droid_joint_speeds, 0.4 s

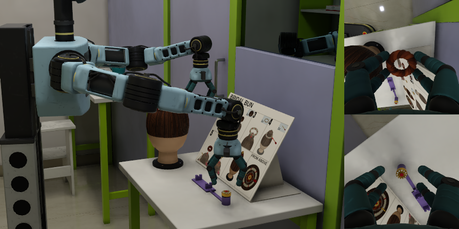R joints 84 48 -101 78 89 -74 -133, 541 -295 90, 0 0 -100, -96 27 0, 58, tips 18 -37 131, 19 37 131, -19 37 131, -19 -38 131. L joints 76 33 -64 80 -106 106 46, 551 187 230, 1 0 -100, 100 6 1, 42, tips 19 29 130, 19 -29 131, -19 -30 131, -19 29 131. Torso joints 652. Base. Camera 178 -1694 665, 13 96 -25, 99 -14 0

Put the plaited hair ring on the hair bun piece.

[0.00, 0.00, 0.01, 0.00, -0.01, -0.01, 0.00, 0.48, 0.000, 0.000, 0.000, 0.000, 0.000, 0.000, 0.000, 0.000, 0.000, 0.000, 0.000, 0.000, 0.68, 0.12, -0.50, 0.40, 0.75, -0.04, 0.11, 0.76, 0.000, 0.000, 0.000, 0.000, 0.000, 0.000, 0.000, 0.000, 0.000, 0.000, 0.000, 0.000, -0.002, 0.000, 0.000, 0.000]
